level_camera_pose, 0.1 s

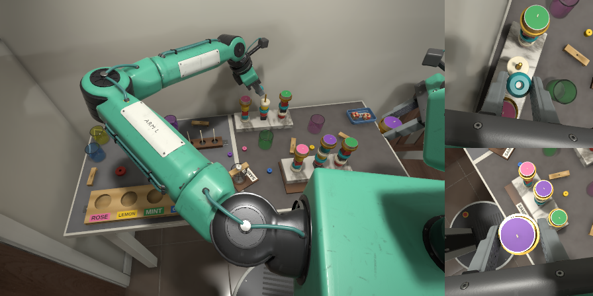R 366 449 377, -48 87 14, 28 0 96, 46. L 104 599 690, 48 87 12, 24 0 -97, 28. Base. Camera 788, -4 81 59, 100 4 0
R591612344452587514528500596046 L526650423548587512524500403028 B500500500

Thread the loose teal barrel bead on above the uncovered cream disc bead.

R591612344452587514528500596033 L530650424548587512524500403016
